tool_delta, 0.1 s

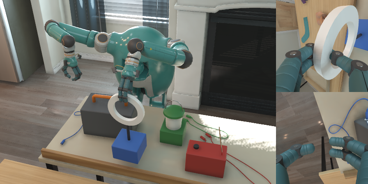R -415 995 1632, -4 100 -7, 83 0 -56, 25, tips 0 -21 130, 12 20 131, -12 20 130. L -83 807 1149, -23 77 -60, 29 64 71, 0, tips 0 14 143, 12 -3 146, -12 -3 145. Base. Camera 2019, -2 56 83, 100 3 0

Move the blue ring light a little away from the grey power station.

R501500500500500500499t500500500i500500500m500500500 L492509513499494494499t500473485i500522486m500520488 B500500500
